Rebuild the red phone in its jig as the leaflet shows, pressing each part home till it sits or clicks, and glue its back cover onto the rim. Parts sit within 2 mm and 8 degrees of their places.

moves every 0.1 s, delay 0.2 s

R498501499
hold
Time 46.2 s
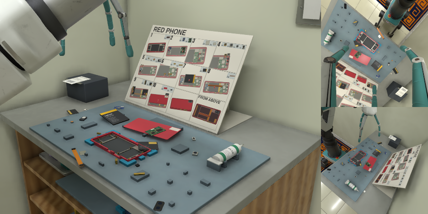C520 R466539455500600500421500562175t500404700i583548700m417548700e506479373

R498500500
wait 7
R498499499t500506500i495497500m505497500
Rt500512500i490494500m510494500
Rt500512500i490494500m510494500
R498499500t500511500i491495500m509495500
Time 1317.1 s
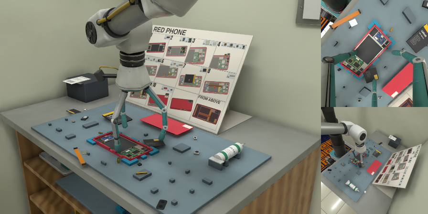C520 R485596448498599511553491584124t500432700i559534700m440534699e513489358

R499502499501500500500
hold
hold
Rt500500501
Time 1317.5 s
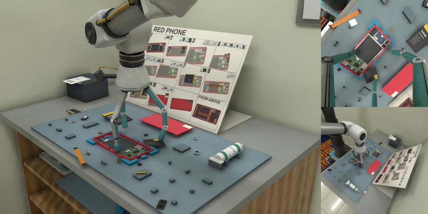C520 R485596448498599512553491584124t500431699i559534700m441534699e513489358

hold
hold
R498503499
hold
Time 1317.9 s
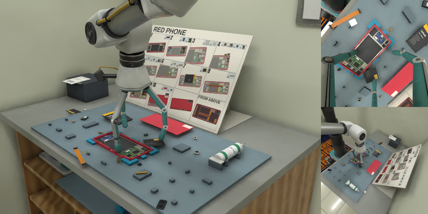C520 R485596448499599512553490584124t500431700i559534700m441534699e514489358

Rt500501500m500500501
hold
R498501499
R498498499500500501500
R499496500
Rm500499500
hold
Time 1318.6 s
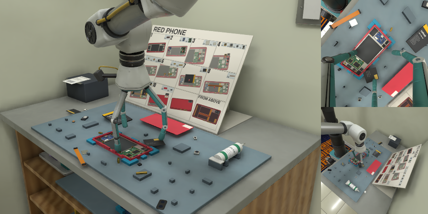C520 R485595447498599512553491584124t500432700i559534700m441535700e514489358

hold
R498502499
R498506499e500499505
R498507499500500499500
hold
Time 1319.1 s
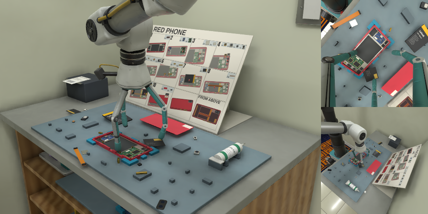C520 R485594448498599512553491584123t500432700i559534700m441534700e514488357

Rm500501500
hold
hold
hold
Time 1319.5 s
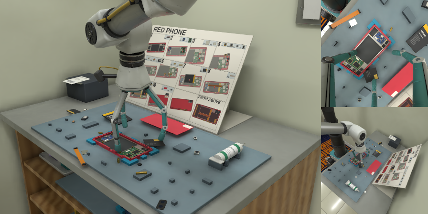C520 R485596448498599512553491584123t500432700i559534700m441534700e514488358

hold
Rt500499500
hold
hold
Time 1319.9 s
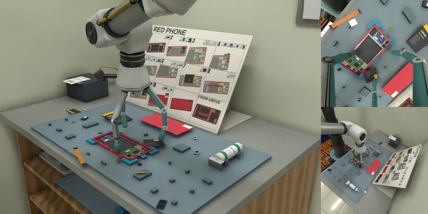C520 R485596448498599512553491584123t500432700i559534700m441534700e514488358

hold
hold
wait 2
Rm500500499
hold
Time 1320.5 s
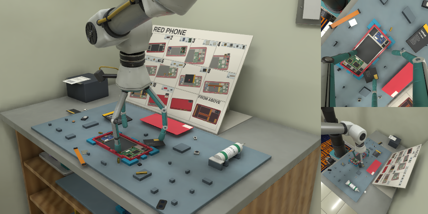C520 R485596448498599512553491584124t500431700i559534700m441534700e514488358

hold
hold
hold
hold
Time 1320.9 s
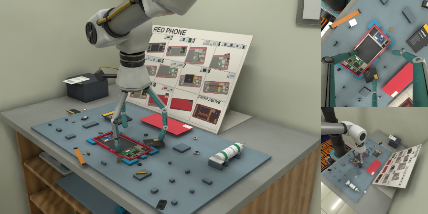C520 R485596448498599512553491584124t500431700i559534700m441534699e514488358

Rt500501500m499500501
hold
R498501499
R498498499500500501500
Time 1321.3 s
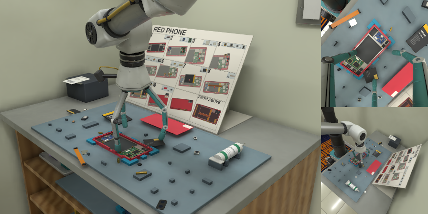C520 R485596448498599512553491584124t500431699i559534700m441534699e514488358

R499496499
R499496499
hold
Rt500499500
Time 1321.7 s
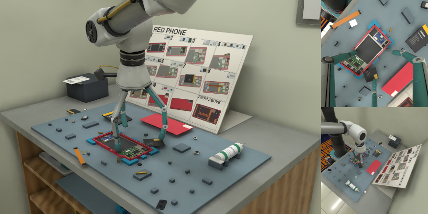C520 R485595448498599512553491584124t500432699i559534700m440534700e514487358

R498502499
R498506499500500499500
R498508499
hold
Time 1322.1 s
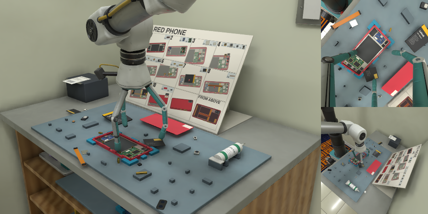C520 R485594448498599512553491584124t500431700i559534700m440534700e514487358

hold
hold
hold
hold
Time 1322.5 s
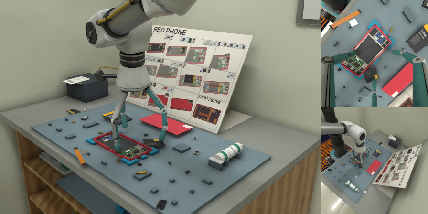C520 R485596447498599512553491584124t500432699i559534700m440534700e514488358

Rm501500500
hold
hold
hold
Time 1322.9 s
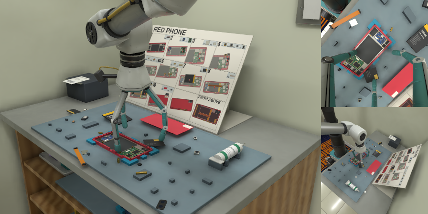C520 R485596447498599512553491584124t500432699i559534700m440534700e514488358

hold
hold
hold
Rm501500499
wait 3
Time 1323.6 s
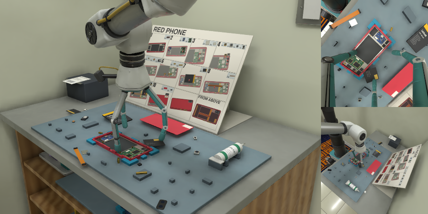C520 R485596447498599512553491584124t500432699i559534700m441534699e514488358

Rm500500501
Rt500500501
hold
hold
hold
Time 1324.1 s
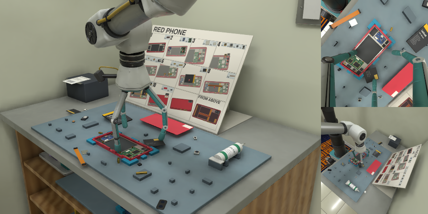C520 R485596447498599512553491584124t500431700i559534700m441534699e514488358

hold
Rm499500501
Rt500500499
hold
Rt500501499
Rm499501500
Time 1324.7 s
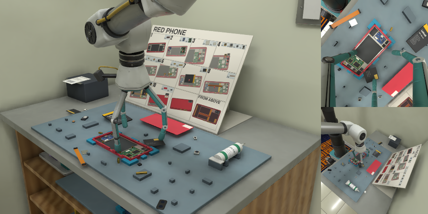C520 R485595447499599512553491584124t500431699i559534700m441534700e514488358

hold
R499499500
R499496500500500501500t500500501
Rt500500501m499500499
hold
R498499499
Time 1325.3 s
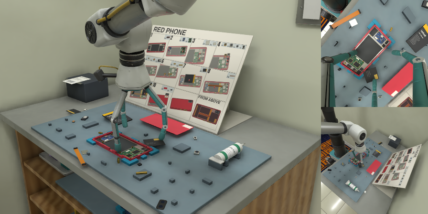C520 R486595448498599512553491584124t500432699i559534700m441535700e514488358

hold
R498503499
R498507499m501500501
hold
R498505500501500499500
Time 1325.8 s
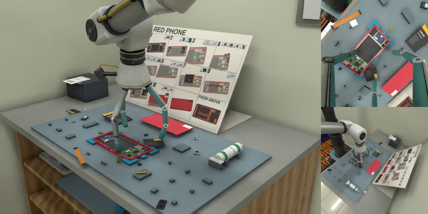C520 R485594447498599512553491584124t500432700i559534700m440534699e514487358

hold
hold
hold
hold
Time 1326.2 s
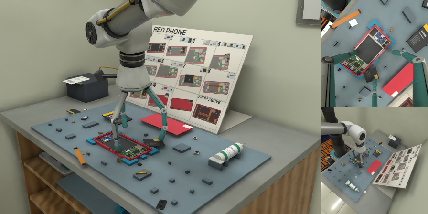C520 R485596447498599512553491584124t500432700i559534700m441534700e514488358

hold
hold
hold
hold
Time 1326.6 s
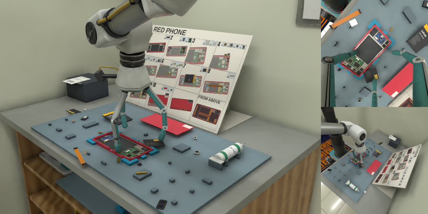C520 R485596447498599512553491584124t500432700i559534700m441534700e514488358

hold
hold
Rm500500499
hold
hold
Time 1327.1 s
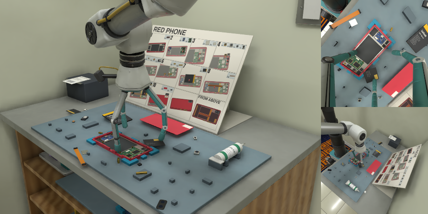C520 R485596447498599512553491584124t500432700i559534700m441534700e514488358

hold
hold
hold
Rm499500501
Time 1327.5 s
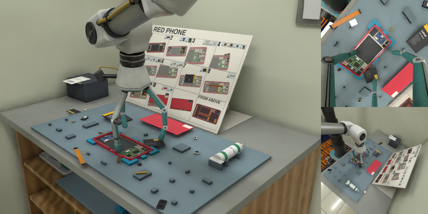C520 R485596447498599512553491584123t500432700i559534700m441534699e514488358

hold
hold
R499502499
R499499499500500501500
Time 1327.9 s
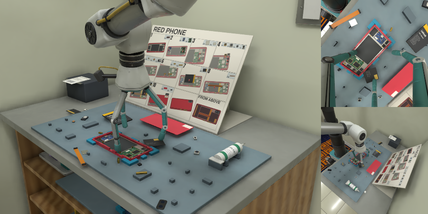C520 R485596448499599512553490584124t500431700i559534700m441534700e514488358

R499496499
hold
hold
R498499500
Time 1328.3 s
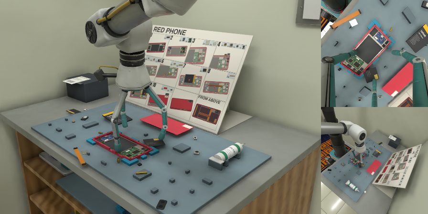C520 R485595447498599512553491584124t500432700i559534700m441534700e514488358

hold
R498503500
R498507500
R498507499
hold
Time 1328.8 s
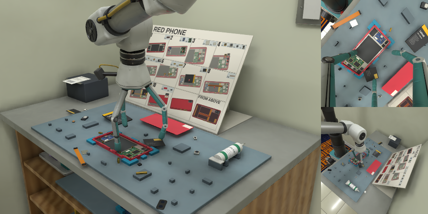C520 R485594448498599512553491584124t500432700i559534700m440534700e514488358

hold
hold
Rt500499500
Rm501500500
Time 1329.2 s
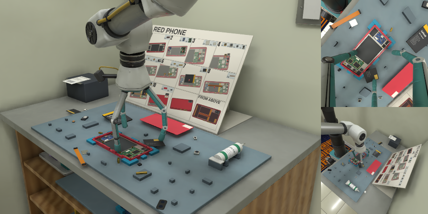C520 R485596447498599512553491584124t500432700i559534700m440534700e514488358

hold
hold
R499502500501500499500
hold
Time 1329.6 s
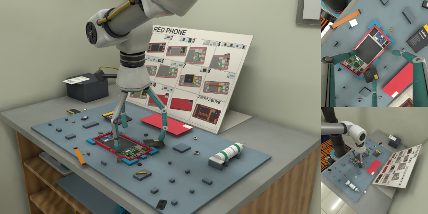C520 R485596447498599512553491584124t500432700i559534700m441534700e514488358

hold
hold
hold
hold
hold
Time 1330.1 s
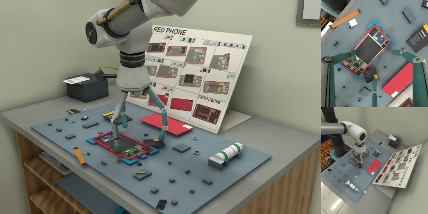C520 R485596448498599512553491584124t500431699i559534700m441534700e514488358

hold
hold
Rt500501500
R498503499m499500500
